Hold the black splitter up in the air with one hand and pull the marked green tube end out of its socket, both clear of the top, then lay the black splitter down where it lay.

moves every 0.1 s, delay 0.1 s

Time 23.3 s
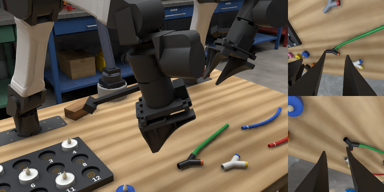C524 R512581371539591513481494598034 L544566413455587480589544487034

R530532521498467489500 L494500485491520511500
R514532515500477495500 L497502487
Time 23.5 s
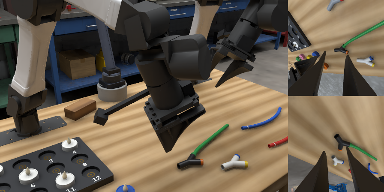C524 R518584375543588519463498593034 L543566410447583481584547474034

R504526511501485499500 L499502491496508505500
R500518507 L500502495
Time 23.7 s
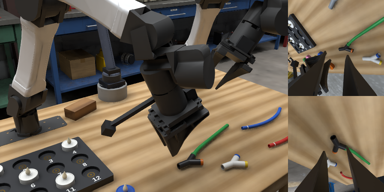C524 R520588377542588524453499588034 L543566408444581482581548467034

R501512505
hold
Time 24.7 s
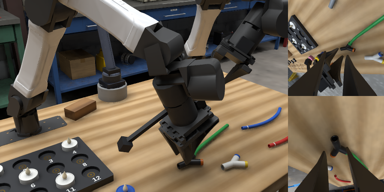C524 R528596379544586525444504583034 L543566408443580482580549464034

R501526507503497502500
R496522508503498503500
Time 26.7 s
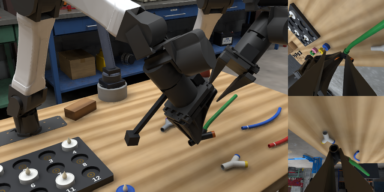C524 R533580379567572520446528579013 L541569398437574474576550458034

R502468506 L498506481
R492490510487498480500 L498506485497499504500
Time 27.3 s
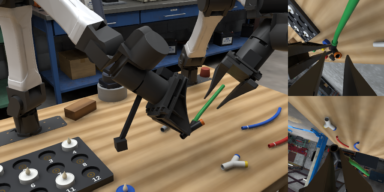C524 R528578383583554513455552572013 L541571393436571471575550456034

L498502493
L493502490496499503500
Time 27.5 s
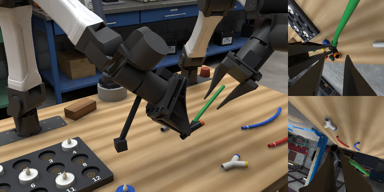C524 R529578383584554512455553572013 L541571393436571471575550456034

L487505487493498503500
L481513489494497504500
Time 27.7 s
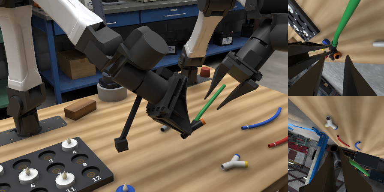C524 R529578383584553512456554572013 L540571393435570470575550456034

L477518495496497505500
L475514499497498504500
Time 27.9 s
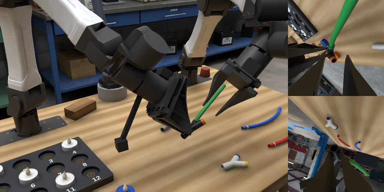C524 R529577383584553512456554572013 L539576392435570470575551457034

L478507501497499504500
L484502502497500503500
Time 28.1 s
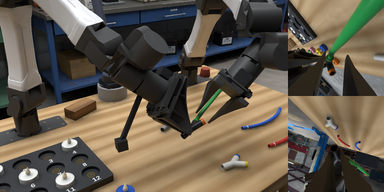C524 R529577383584553512456554572013 L535580393434569471574553459034

L489498503498500502500
L492495502
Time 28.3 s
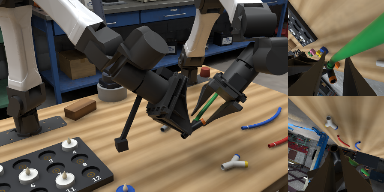C524 R529577383584553512456554572013 L533582394434569471574554459034

hold
hold
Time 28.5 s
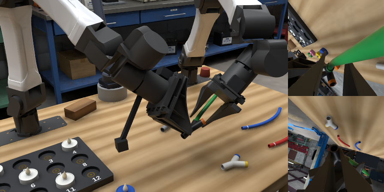C524 R529577383584553512456554572013 L533583395434569472574554460034

hold
L499482501498500501491
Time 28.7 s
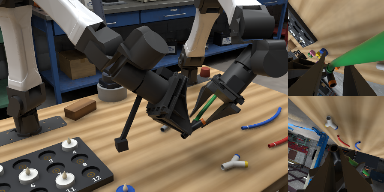C524 R529577383584553512456554572013 L533583394434569472574554459034

L503477502499500501500
L504476501498500501500
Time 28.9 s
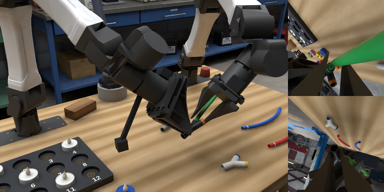C524 R529577383584553512456554572013 L533583394434569471574554460025

L503476498
L502481498496501501500
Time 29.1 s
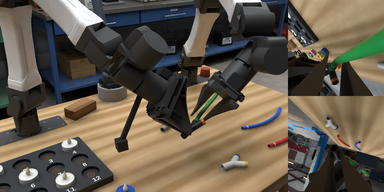C524 R529577383584553512456554572013 L533582395434569472574555460025

hold
L501487499
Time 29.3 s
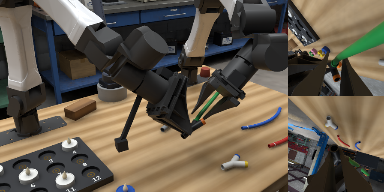C524 R529577383584553512456554572013 L534580394434569471574554460025

L501487499497501501476
hold
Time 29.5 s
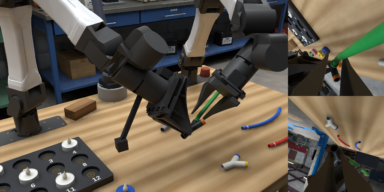C524 R529577383584553512456554572013 L534580395434569472574554460022

hold
hold
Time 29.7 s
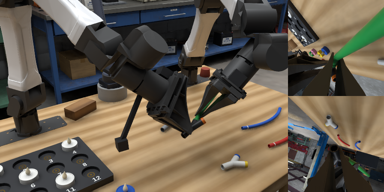C524 R529577383584553512456554572013 L534580395434569472574554459009

R500493499497500498500 L499489500498500501500
R496495490497502499500 L500494510502500501500
R492496478496505500500 L502499521507499501500
R488496467494509501500 L504502532511499501500
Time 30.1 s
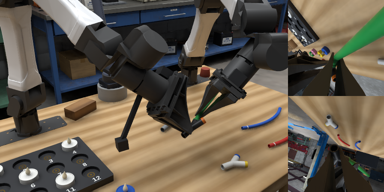C524 R529577382584553512456554572013 L534580395434570472574554459009

R485497457491513502500 L505504543516498501500
R482496446489517503500 L507505550519497500500
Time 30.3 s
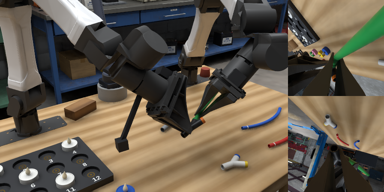C524 R528577382584553513455554572013 L534580396433569472573554459009

R480494435486521503500 L509505556523497499500
R478494427484524504500 L510505560526497499500
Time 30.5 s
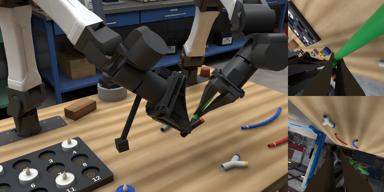C524 R528578382584553514454553571013 L534580397433569472573555459009

R476494420483527504500 L511504564529497499500
R475494416482529505500 L511504566531497499500
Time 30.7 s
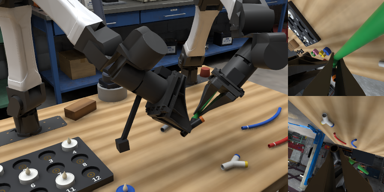C524 R528578382584553515454554571013 L534580397433569471573554459009

R474493415481530505500 L511504568532497499500
R474493416 L510504569
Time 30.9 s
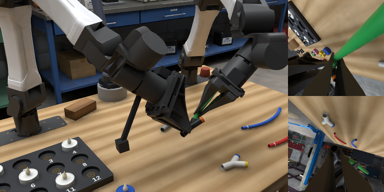C524 R527578381584553513455554571013 L534581398433569472573555460009

R481491432
hold
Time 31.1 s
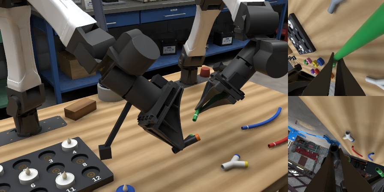C524 R521578365582557492467559574013 L536583409433573484574562474009

L501494515505501498500
hold
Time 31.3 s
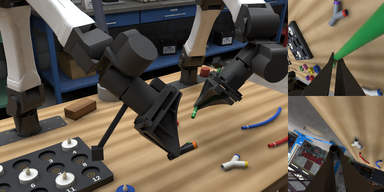C524 R520578362581558487468561573013 L536583413433573489574564478009

hold
hold
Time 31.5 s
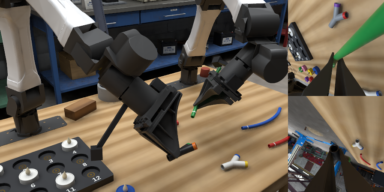C524 R520578362580558486469561573013 L536583413433574490574564479009

R493515517511500514500 L505498493490502500500
R484535540524499528500 L509501483481503502500
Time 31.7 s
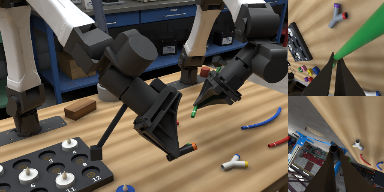C524 R520578362580558485469561573013 L536583414433574490574564479009

R484542561536495539500 L514504476474503503500
R488545574542492545500 L518506472470503504500
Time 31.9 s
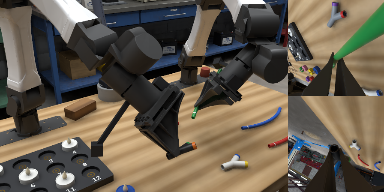C524 R521579365576565491464553576013 L537584413433573487574563475009

R498544567541491542500 L519506472468503504500
R509541552535491534500 L518507473469503504500
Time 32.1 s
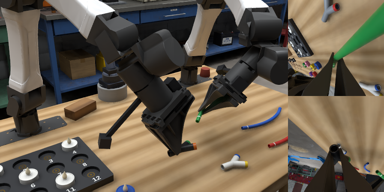C524 R523585373563578506452533582013 L540586410432570480573561469009

R515541531524494522500 L514507477471503503500
R515542515513497511500 L511507481475503503500
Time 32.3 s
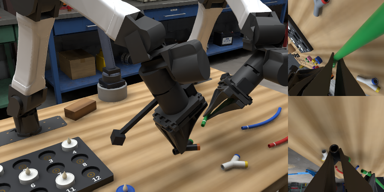C524 R527590379551584520445513582013 L542589408431567473571559462009

R505539510507499507500 L506507489482502503500
R498532508505500505500 L501505496488501503500
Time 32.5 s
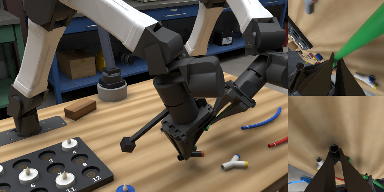C524 R528596381545585526443505582013 L544592406430564468571556457009

R499522507 L499501499492501502500
R499517506 L498497500
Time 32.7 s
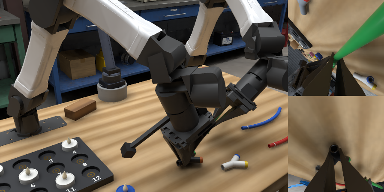C524 R528599381543586527443503582013 L544594406429562466570555455009

hold
hold
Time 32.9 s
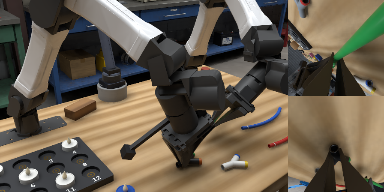C524 R528600381543586527443503582013 L544595407429561466570556455009

R500512505502500501521
hold
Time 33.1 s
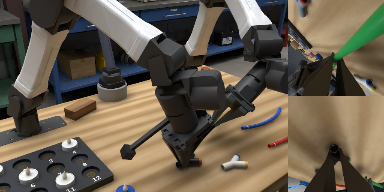C524 R528600381543586527443503582015 L544595406429561465570555454009

hold
hold
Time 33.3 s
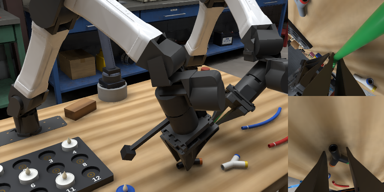C524 R528600381543586527443503582034 L544595406429561465570555454009

R497507505502499502500 L499493498496501501500
R487490502503498503500 L494496494497504502500
R474469499503497504500 L489501488499507502500
R461451494504496504500 L486508480499509502500
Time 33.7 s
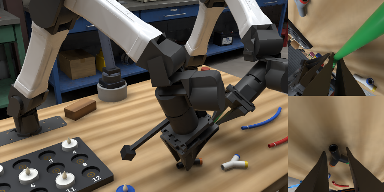C524 R528600381543586527443503582034 L544595406429561465570555453009

R455434489 L485517474499510502500
R467424478500499496500 L485526477499508502500
